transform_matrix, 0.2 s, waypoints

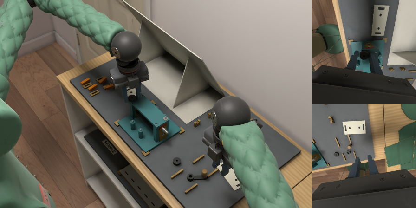R 574 -241 171, 0 0 -100, 5 -100 0, 23. L 545 154 128, 2 -1 -100, 97 -23 2, 33. Camera 109 -620 1033, 39 56 -73, 82 -57 -1
right matrix: 0.999 0.052 0.001 0.574 0.052 -0.999 -0.003 -0.241 0.000 0.003 -1.000 0.171; gripper: 0.023
left matrix: 0.227 0.974 0.017 0.545 0.974 -0.227 -0.009 0.154 -0.004 0.019 -1.000 0.128; gripper: 0.033

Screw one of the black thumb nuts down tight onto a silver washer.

right matrix: 0.999 0.052 0.000 0.575 0.052 -0.999 -0.005 -0.241 0.000 0.005 -1.000 0.171
left matrix: 0.226 0.974 0.019 0.546 0.974 -0.226 -0.007 0.155 -0.003 0.020 -1.000 0.127
